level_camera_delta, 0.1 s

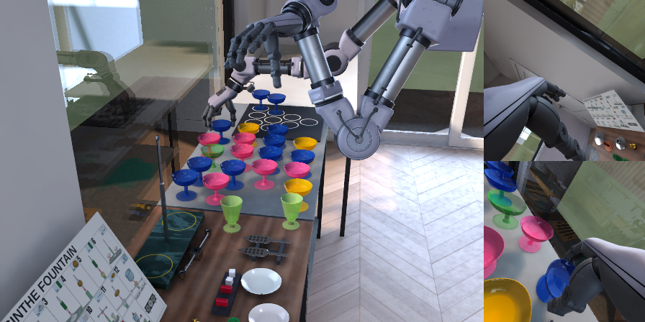R -85 696 1732, 0 100 0, -95 0 -31, 69, tips 15 3 124, 24 87 125, 5 87 125, -11 40 66, -27 38 59. L 22 286 984, -21 81 -54, 78 48 41, 96, tips 15 12 123, 26 -105 124, 5 -106 125, -16 -106 122, -40 -102 103. Base. Camera 762, -1 44 90, 100 1 0

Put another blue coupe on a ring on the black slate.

R500499500500500500482t501517500i500495500m500495499r500500498l500500498 B500500500
